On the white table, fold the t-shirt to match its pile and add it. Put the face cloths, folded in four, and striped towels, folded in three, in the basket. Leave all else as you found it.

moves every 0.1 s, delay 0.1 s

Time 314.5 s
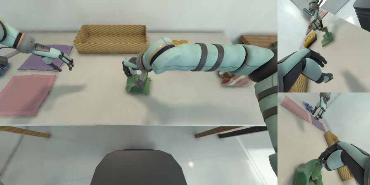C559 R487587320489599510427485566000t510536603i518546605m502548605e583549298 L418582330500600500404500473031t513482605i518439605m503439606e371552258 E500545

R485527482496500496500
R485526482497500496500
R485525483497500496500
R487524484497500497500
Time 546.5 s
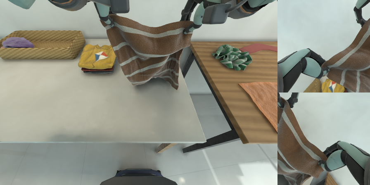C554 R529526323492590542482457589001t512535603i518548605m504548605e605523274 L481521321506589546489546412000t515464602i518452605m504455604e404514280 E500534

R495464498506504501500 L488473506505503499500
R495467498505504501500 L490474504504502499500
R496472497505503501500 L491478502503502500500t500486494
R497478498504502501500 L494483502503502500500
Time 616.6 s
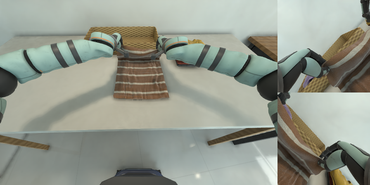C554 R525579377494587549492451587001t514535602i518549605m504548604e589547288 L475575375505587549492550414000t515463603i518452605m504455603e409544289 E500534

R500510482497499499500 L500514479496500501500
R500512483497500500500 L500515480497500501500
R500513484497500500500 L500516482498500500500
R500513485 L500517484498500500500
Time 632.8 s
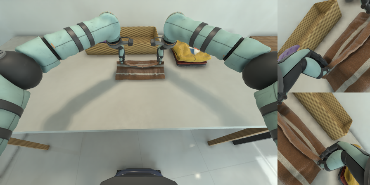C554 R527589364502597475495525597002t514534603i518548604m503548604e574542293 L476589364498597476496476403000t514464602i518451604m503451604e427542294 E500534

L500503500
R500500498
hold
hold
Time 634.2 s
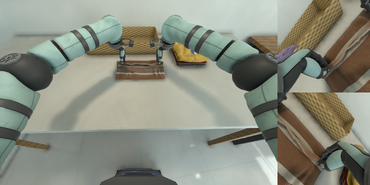C554 R527591368501597475495525597002t514534603i518548604m503548604e570543294 L476591368499597475496475403000t514464602i518451604m503452604e431543295 E500534

R500497501
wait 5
L499498498
hold
hold
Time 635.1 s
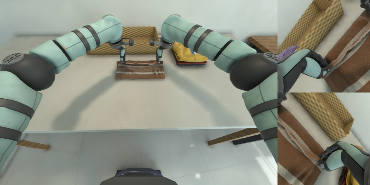C554 R527590368501597475495525597002t514534603i518548604m503548604e569543294 L476591368499597475496475403000t514464602i518451604m503452604e432543295 E500534

L500498498
hold
R500498499501500500500
L500498498501500499500
R500498499503500500500t500510496 L500497499503500499500t501491497
R500497499504500501500t500504498i500496499m500499500 L499497500504500500500t500492497i499507498
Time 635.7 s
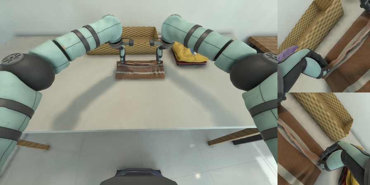C554 R527590369501597477496523597002t514534603i518548604m503548604e570543294 L476590368499597477495477403000t514464602i518451604m503452604e431543295 E500534

R500497500505500501500t499495501i500503501m500504502 L499497500505500500500t500494498i499506498m500501500
R500497500506500500500t499492501i500505501m500505501 L500497500506500500500t500501500i500502500m500499501
R500497500506500500500t499489501i500508501m500507501 L500497500506500500500t499510501i500495500m500494501
R500497501506500500500i500507500m500506500 L500497500506500499500t499513502i500492501m500492501
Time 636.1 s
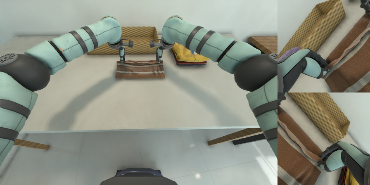C554 R527590370501599485495515599011t513528604i518551605m503552605e574543293 L476590370499599484495484401002t513466603i518451605m503451604e428543294 E500534

R500497501506500501500i500504500 L500497500506500499500i500494501m500495501
R500497500505499501500t500496500i500504500m500504500 L500497500505500499500t500509501i500493501m500494501
R500497499504499500500t500496500i500504500m500504500 L500497500504500500500i500496500
R500498499503500500500e500499500 L500498499503500500500t500505500i500496500m500496500
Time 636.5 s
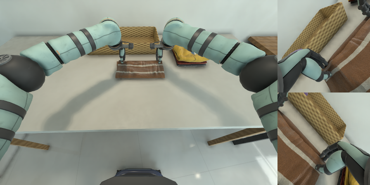C554 R527589371500600492495508600023t512522604i518557605m503557605e576543292 L476589370500600492495492400021t512477605i518444606m503444605e425543294 E500534

R500498499502500500500 L500498499
hold
hold
hold
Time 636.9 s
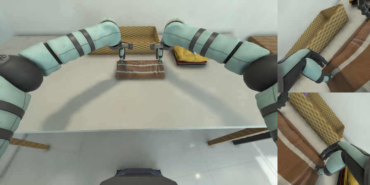C554 R527589371500600495494505600029t512519604i518560605m503560605e577542292 L476589371500600494495494400029t512482605i518440606m503440605e424543294 E500534

R500497495501500500500t500499500i500501500m500501500 L500497494502500500500m500499500
R499495490503500500500t500498500 L501495490503501500500t500501500i500498500m500498500e493496498
R499492485505500501500i500501500 L501493485505501500500
R499492481506500501500i500501500m500502500 L501492481506500500500t501502500
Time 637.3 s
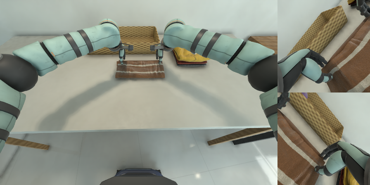C554 R527588368500600500494500600031t512517604i518561605m503561605e581541290 L477588367500600499494499400032t512482605i518438606m503438605e420541293 E500534

R499494477506500500500i500501500 L501494477507500500500
R499496474507499500500t500499500i500501500 L502496475507501500500m500499500
R499499473507499501500 L502499473507501500500t500501500
R500501474507499501500i500501500 L501500473507501499500i500499500
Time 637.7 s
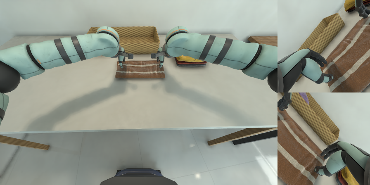C554 R526587358499599511494489599033t512517604i518562605m503563605e590540287 L477587358500599511494511401034t513484605i518438606m503437606e411541290 E500534

R500502476506499500500 L500502476506501499500
R500502478505499500500 L500503479505501500500
R500503483504499501500t501499500 L500503484504501500500
R500502489 L500502488503500500500
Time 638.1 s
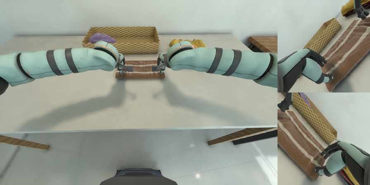C554 R526588350498598519493481598034t512516604i518563605m503563605e595541284 L477588350501598519492519402035t513484605i518437606m503437606e407542288 E500534

R500500494501500500500 L501501493501500500500
L500499498
hold
hold
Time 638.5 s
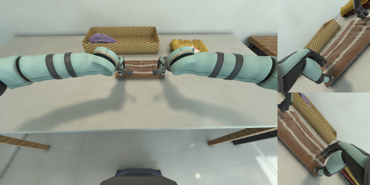C554 R527589348498598520492480598035t513516604i518563605m503563605e597542283 L477589348501598520492520402035t513484605i518437606m503437606e405543287 E500534

hold
hold
hold
L500498500
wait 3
R500501499 L500501499
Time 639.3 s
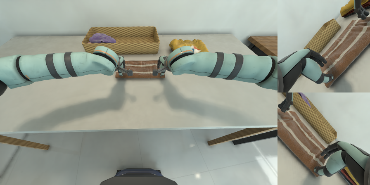C554 R526589348498598520492480598035t513516604i518563605m503563605e597542283 L477589348501598520492520402035t513484605i518437606m503437606e405542287 E500534

R500503499 L500503499
R500505499 L500505499
R500507499 L500507498
R501508499500500499500 L500508498
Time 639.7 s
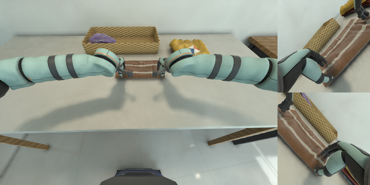C554 R527592348498598520492480598035t513516604i518563605m503563605e597543284 L477592348501598520492520402035t513484605i518437606m503437606e406544287 E500534

R501508499 L500508499
R501506498e498502501 L500506499
R501504498 L500504498
R500501499
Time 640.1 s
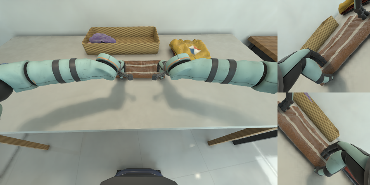C554 R527595348499598520492480598035t513516604i518563605m503563605e597544284 L477595348501598520492520402035t513484605i518437606m503437606e406546287 E500534

hold
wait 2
R500499499 L500499500
R500500499 L500500500
L500501499
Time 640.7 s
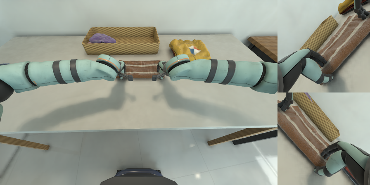C554 R527596348499598520492480598035t513516604i518563605m503563605e596545284 L477595348501598520492520402035t513484605i518437606m503437605e406547288 E500534

R500500499 L500501499
R500500500m501500500
Rt500502500i500498500m501499500 Lt500499500i500502500m501501500
Rt500507499i500495499m500498499 L500499500t500498500m501502500
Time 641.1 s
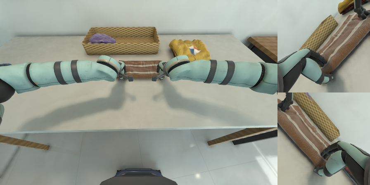C554 R527596348499598520492480598035t513516604i518563605m503563605e596545284 L478596348501598520492520402035t513484605i518437606m503437605e406547288 E500534

R500500500t501514497i499491498m500496499 L500500501t500497500i500504500m500503500
Rt501519495i499488497m500493498 Lt500495499i500505499
R500499500i499489498m500494499 L500499500t501488498i500509498m500504499
R499499501t501509498m500495500 L500500500t501482495i499513496m500506498
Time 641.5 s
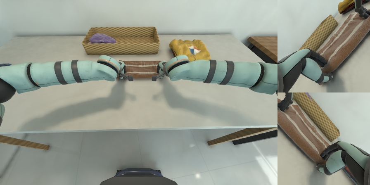C554 R527596348499598520492480598017t514528602i517556604m504559604e596545284 L478596349501598520492520402029t513481604i518440606m503440605e406547288 E500534

R499500501t500506499i500493499m500495500 L500500500t501483495i499512497m500506498
R500500500t501507498i500493498 L500499501i500509498m500506499
R500500500t501508498i500492498m500495499 L499499501
R500500501i500491498m500495499 L499500501t501492498i500508498m500504500
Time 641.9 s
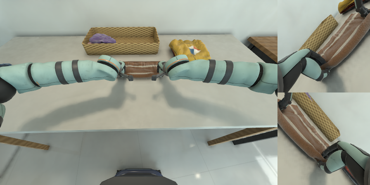C554 R527596349499598520492480598008t514533601i517552604m503555604e596545284 L477596350501598520492520402008t514468601i518449604m503446604e406548288 E500534

R500500501t501509498m500495499 L500500501i499509497m500504499
R500500501t501510497i500491497m500494499 L500500501t500491497m500504499
R500501502i500490497 L500501501t501490497i500510497m500505499
Rt501511496m500494499 L500501501t501490497
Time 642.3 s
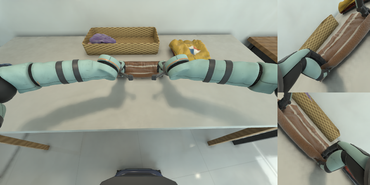C554 R527596350499598520492480598006t514533602i518551605m503553604e595546285 L477597350501598520492520402006t514467602i517450604m503448604e407548288 E500534

R500501501m500494498 L500500501
R500501501t500512496i499489496 L500501501t501489496i499510497m500504499
R500500502 L500501502
Lt501488496m500504499
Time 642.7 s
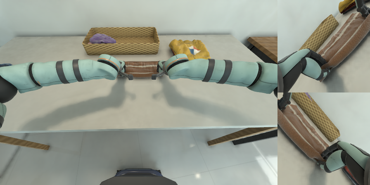C554 R527596351499598520492480598006t514532603i518550605m503551605e595546285 L477597351502598520492520402005t514468602i518450605m503449604e407548289 E500534

R500501501t501513495m501494498 L500500501i499511496
R500501501 L500500501m501504499
Lt501487495
Lm500505498
Li500512496
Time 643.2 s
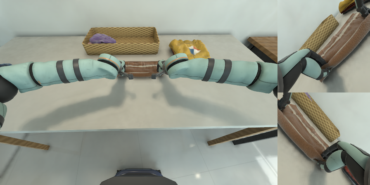C554 R527596351499598520492480598005t514533603i517550605m504551605e595546285 L478596351502598520492520402005t513468603i517451605m503450604e407548289 E500534

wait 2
R500498501501500500500 L499497500501500500500t501486495
R500495501502500500500 L499494501502500500500
R500490501503500501500 L499489502504500500500
R500485502505500501500i500488496 L499484502505500499500i500512495
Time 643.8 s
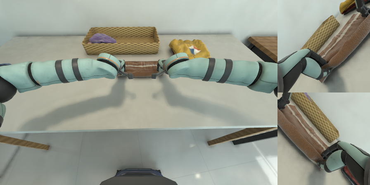C554 R527595351499598522492478597005t514533603i517551605m504550604e595545285 L477595351502597522492522403004t514467603i517451605m503450604e407547288 E500534

R500482502507499501500 L499481502506500499500i500513495m501505498
R500480502508500501500 L498481502508499499500
R499481504508500501500t500513495m500495498 L497482503508500499500
R498483505507500500500 L497483504508500500500
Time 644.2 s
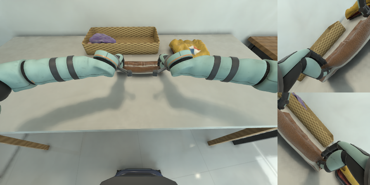C554 R526586354497594533492467594004t514533603i519550605m504550605e597544284 L476586354503594533493533406004t514467603i518451605m504450604e404546287 E500534

R498486505507500500500 L497484505507500500500
R498488504507500501500 L497487504506500499500
R498490502505500501500t500513495 L498490502505500499500
R499493502503500500500 L499493501504500500500
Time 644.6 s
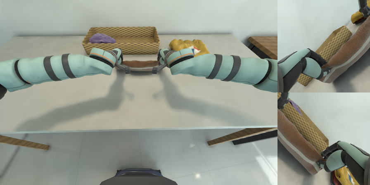C554 R526581356496591542493458591004t514533602i519551605m504550605e597544283 L475581356504591542493542410004t514467603i518451605m504450604e403545286 E500534

R499496501
R500498499501500500500
Ri498487495m500494498
hold
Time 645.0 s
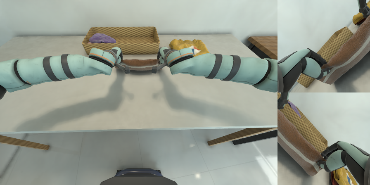C554 R526581356496590543492457590004t514534602i518551606m504550605e597544284 L475580356503590543493543410004t514467603i518450605m504450604e403545286 E500534

L500498499
Rt501513495
R500498500
R499495501501500500500 L499495501502500500500
R499490502503500500500 L499490503503500500500
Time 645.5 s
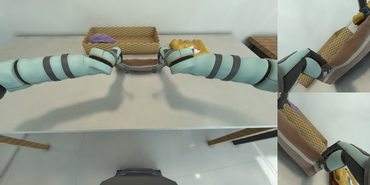C554 R525580357496590544492456590004t514533603i517551605m503549605e596544284 L475580357503590544493545411004t514467603i518450605m504450604e403545286 E500534

R499485504505500500500 L498486504504500500500e501495501
R498482507507500501500e496495502 L498482506506500499500e500494500
R497478509508500501500 L497478508508500499500
R496476509508500500500t501513495 L496476510509500500500
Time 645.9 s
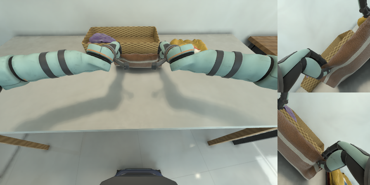C554 R524573361496585552493448585004t514534603i517551606m503550605e595542284 L474573360504585552493552415004t514467603i518450605m504450604e403542286 E500534

R496476509508501501500i500486495 L495476510509500500500
R496476511508500501500 L494476511508500499500
R494476511508500501500t501513495 L494476511508500499500
R494476510508500501500 L495476510508500500500
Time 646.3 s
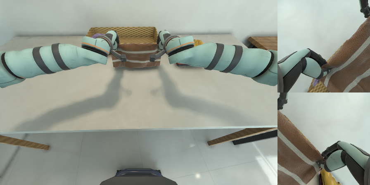C554 R522562366495579561494438579004t514534602i518551606m503550605e593541286 L472562366505578562494562422004t514467603i518450605m504450604e402541285 E500534

R495476510508500500500 L495476510507500500500e501494500
R495475510508500500500m500493497 L494475510507500499500e501493500
R495474509507500501500t501513495 L494475509507500499500e501494500
R495476508506500501500 L495476508506500499500
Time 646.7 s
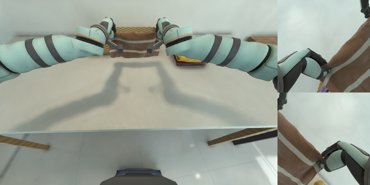C554 R520552371494572569494430571004t514534602i518551606m503550605e590539287 L470552371506572569494570429004t514467603i518450605m504450604e401538285 E500534

R496477507505500500500 L495477507506500500500
R496480505505500500500e493494503 L496480505505500500500
R497485503504500501500i499485494m501493497 L498484503
R499489502 L499489502502500500500
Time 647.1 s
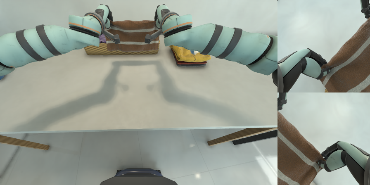C554 R518544374494567574494426567003t514535602i517551606m503550606e587536288 L468544374506567574495574433004t514466603i518450606m504450604e402536284 E500534

R500493500501500500500 L500493500502500500500
R500497498501500500500
hold
hold
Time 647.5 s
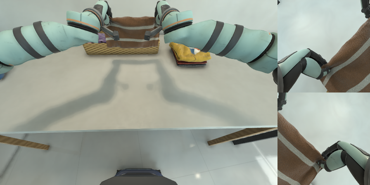C554 R518542375494566575495425566003t514534603i517551606m503550606e587535288 L468542375506566575495575434004t514466603i518450606m504450604e402535284 E500534

hold
hold
hold
hold
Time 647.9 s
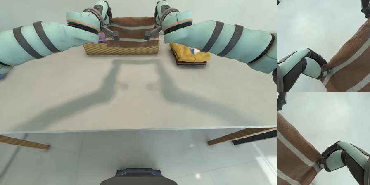C554 R518542375494566575495425566003t514534603i517551606m503550606e587535288 L468542375506566575495575434004t514466603i518450606m504450604e402535284 E500534

hold
hold
hold
hold
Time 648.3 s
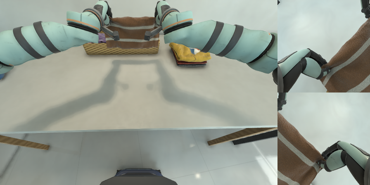C554 R518542375494566575495425566003t514534603i517551606m503550606e587535288 L468542375506566575495575434004t514466603i518450606m504450604e402535284 E500534

hold
hold
hold
hold
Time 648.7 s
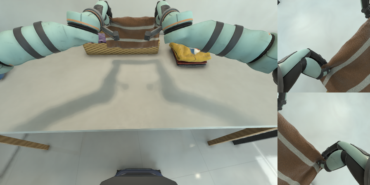C554 R518542375494566575495425566003t514534603i517551606m503550606e587535288 L468542375506566575495575434004t514466603i518450606m504450604e402535284 E500534

hold
hold
hold
hold
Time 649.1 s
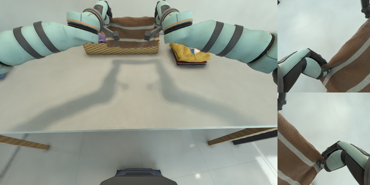C554 R518542375494566575495425566003t514534603i517551606m503550606e587535288 L468542375506566575495575434004t514466603i518450606m504450604e402535284 E500534

hold
hold
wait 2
B505500500
B517501501
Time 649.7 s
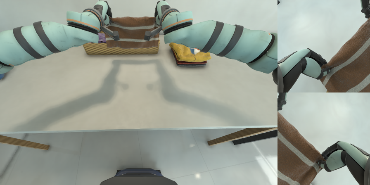C554 R518542375494566575495425566003t514534603i517551606m503550606e587535288 L468542375506566575495575434004t514466603i518450606m504450604e402535284 E500534

B530501502
B539502502
B545502502
B547502502
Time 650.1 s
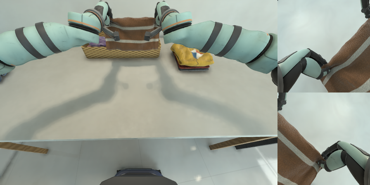C554 R518543375494566575495425566003t514534603i517551606m503550606e586536291 L468543375506566575495575434004t514466603i518450606m504450604e402536288 E500534

B543502503
L500495495 B535502502
B523501501
B510500501
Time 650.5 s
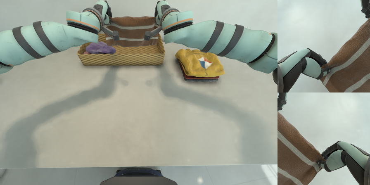C555 R518543374494566574495425566003t514534603i517551606m503550606e587535287 L468543374506566575495575434004t514466603i518450606m504450604e401535284 E500534

hold
hold
hold
R500502503
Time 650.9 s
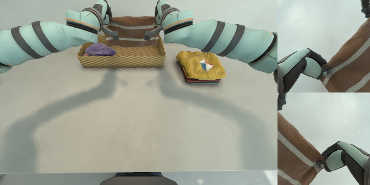C554 R518542374494566575495425566003t514534603i517551606m503550606e587535289 L468542374506566575495575434004t514466603i518450606m504450604e401536285 E500534

hold
hold
hold
hold
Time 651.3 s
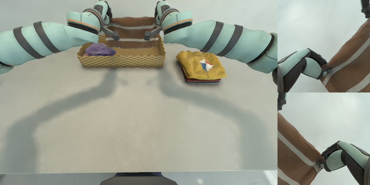C554 R518542375494566575495425566003t514534603i517551606m503550606e587535288 L468542375506566575495575434004t514466603i518450606m504450604e402535284 E500534

hold
hold
hold
hold
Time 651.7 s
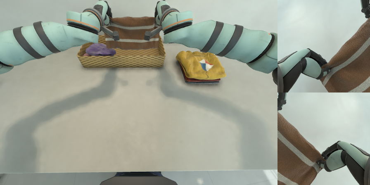C554 R518542375494566575495425566003t514534603i517551606m503550606e587535288 L468542375506566575495575434004t514466603i518450606m504450604e402536284 E500534

hold
hold
hold
hold
